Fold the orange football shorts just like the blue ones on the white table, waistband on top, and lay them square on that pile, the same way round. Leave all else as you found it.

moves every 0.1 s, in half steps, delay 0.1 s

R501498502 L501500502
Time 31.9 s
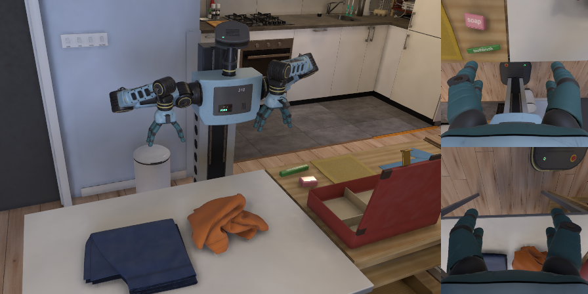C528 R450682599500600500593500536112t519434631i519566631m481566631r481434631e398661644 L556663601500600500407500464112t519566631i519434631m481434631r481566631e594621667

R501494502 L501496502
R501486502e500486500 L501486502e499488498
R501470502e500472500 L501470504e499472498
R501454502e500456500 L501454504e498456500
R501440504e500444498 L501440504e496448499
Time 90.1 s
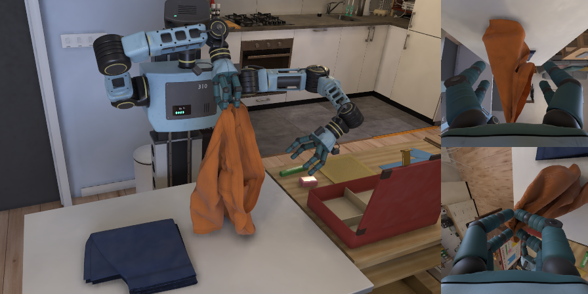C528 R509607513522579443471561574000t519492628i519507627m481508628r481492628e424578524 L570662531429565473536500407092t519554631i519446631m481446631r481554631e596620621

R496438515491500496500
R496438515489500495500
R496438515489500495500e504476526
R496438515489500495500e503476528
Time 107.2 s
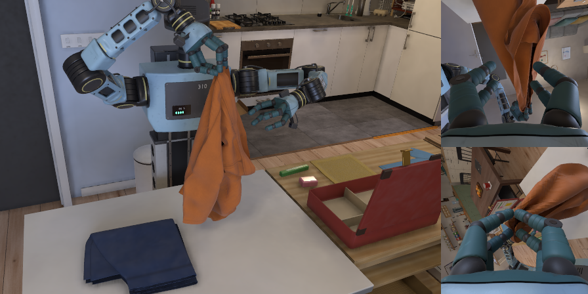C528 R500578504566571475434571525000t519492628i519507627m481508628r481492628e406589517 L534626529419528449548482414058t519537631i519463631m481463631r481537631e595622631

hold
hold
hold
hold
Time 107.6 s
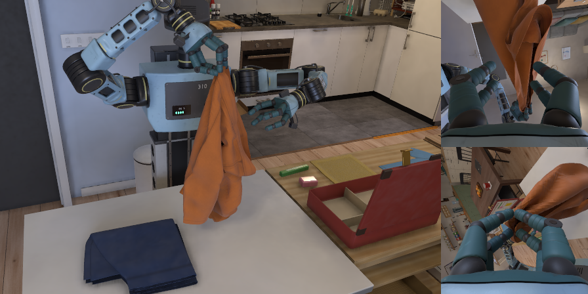C528 R500578504566571475434571525000t519492628i519507627m481508628r481492628e406589517 L534626529419528449548482414058t519537631i519463631m481463631r481537631e595622631

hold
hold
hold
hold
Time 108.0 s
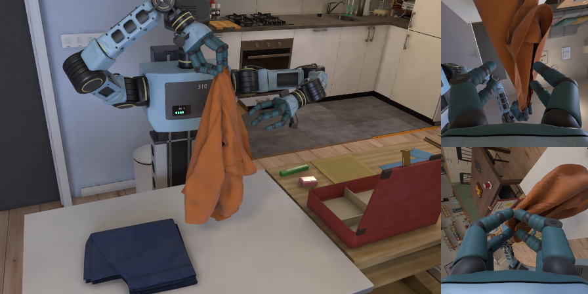C528 R500578504566571475434571525000t519492628i519507627m481508628r481492628e406589517 L534626529419528449548482414058t519537631i519463631m481463631r481537631e595622631

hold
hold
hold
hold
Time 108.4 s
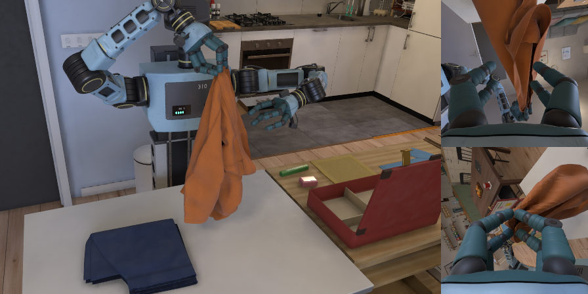C528 R500578504566571475434571525000t519492628i519507627m481508628r481492628e406589517 L534626529419528449548482414058t519537631i519463631m481463631r481537631e595622631

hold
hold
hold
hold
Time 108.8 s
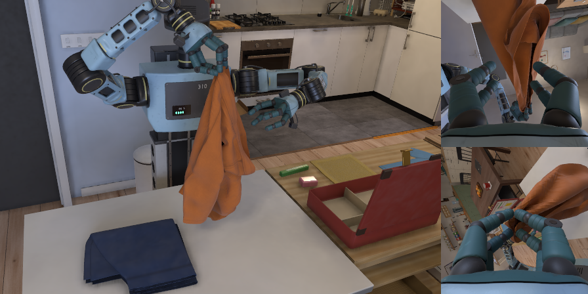C528 R500578504566571475434571525000t519492628i519507627m481508628r481492628e406589517 L534626529419528449548482414058t519537631i519463631m481463631r481537631e595622631

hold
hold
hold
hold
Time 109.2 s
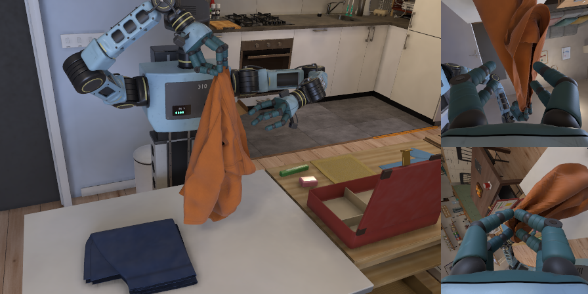C528 R500578504566571475434571525000t519492628i519507627m481508628r481492628e406589517 L534626529419528449548482414058t519537631i519463631m481463631r481537631e595622631

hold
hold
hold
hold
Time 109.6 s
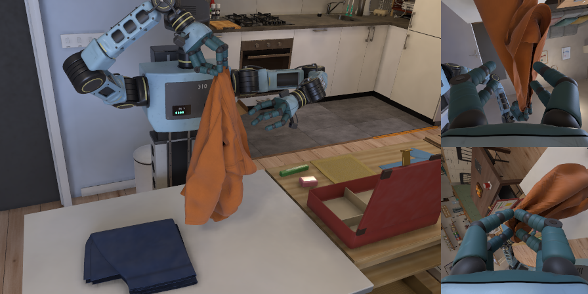C528 R500578504566571475434571525000t519492628i519507627m481508628r481492628e406589517 L534626529419528449548482414058t519537631i519463631m481463631r481537631e595622631

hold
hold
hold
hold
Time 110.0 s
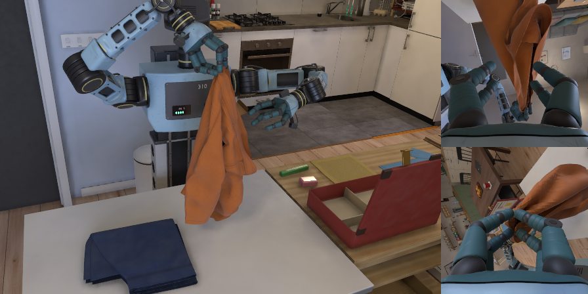C528 R500578504566571475434571525000t519492628i519507627m481508628r481492628e406589517 L534626529419528449548482414058t519537631i519463631m481463631r481537631e595622631

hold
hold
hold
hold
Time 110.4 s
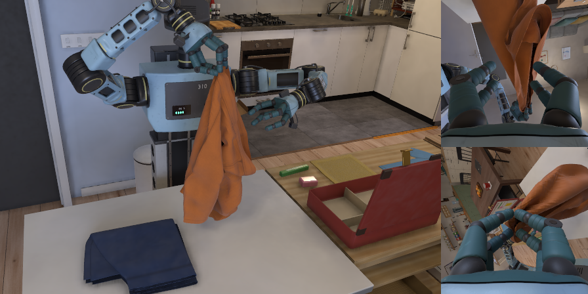C528 R500578504566571475434571525000t519492628i519507627m481508628r481492628e406589517 L534626529419528449548482414058t519537631i519463631m481463631r481537631e595622631

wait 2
L488500497i500501500m500501500r500499500
L479502493t500499500i500502500m500502500r500498500
L472504487i500501500m500501500r500499500
L471504486i500501500m500501500r500499500e501484480
L471504486t500499500r500499500
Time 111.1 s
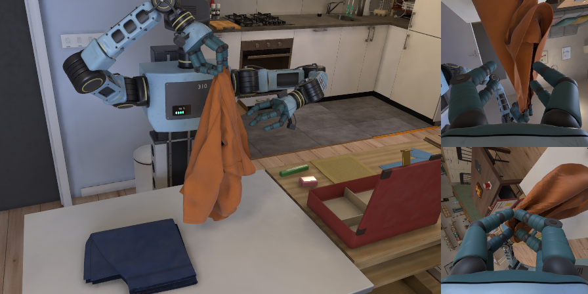C528 R500578504566571475434571525000t519492628i519507627m481508628r481492628e406589517 L531626527419528449548482414056t519536631i519464631m481464631r481536631e595621629

L471506486i500501500m500501500
L469506486t500496499i500507499m500507499r500493499
L469506486t500499500i500501500m500501500r500499500
L469504486t500495499i500507499m500507499r500493499
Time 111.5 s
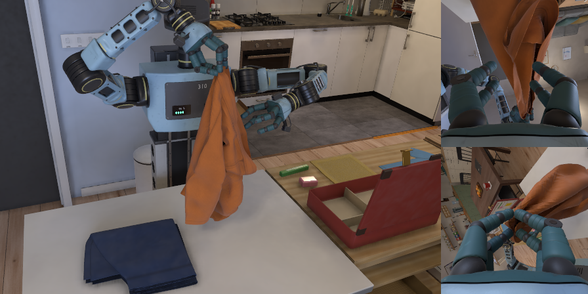C528 R500578504566571475434571525000t519492628i519507627m481508628r481492628e406589517 L527627525419528449548482414054t519535631i519465631m481465631r481535631e595619625

L471504486t500500501i500499500m500499500r500501500
L471504486
L471504486t500501501i500498501m500498501
L471504486r500501500
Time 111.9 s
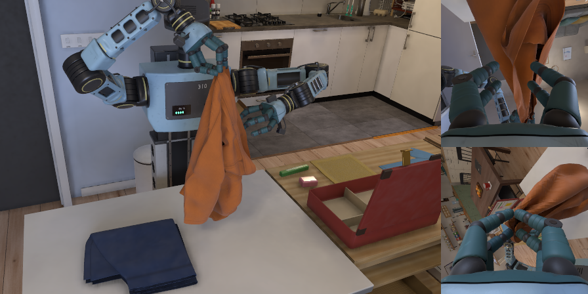C528 R500579504566571475434571525000t519492628i519507627m481508628r481492628e406589517 L522628522419528449548482414049t519533631i519468631m481468631r481532631e596617621

L471504486t500499500i500502500m500501500r500499500
L471506486i500501500m500501500
L471506486
hold
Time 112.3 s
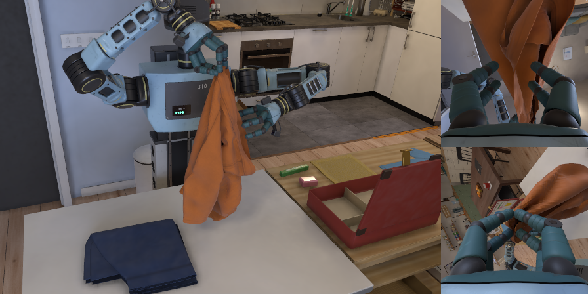C528 R500578504566571475434571525000t519492628i519507627m481508628r481492628e406589517 L518629519419528449548482414049t519533631i519468631m481467631r481533631e595616617

L486500497
hold
hold
hold
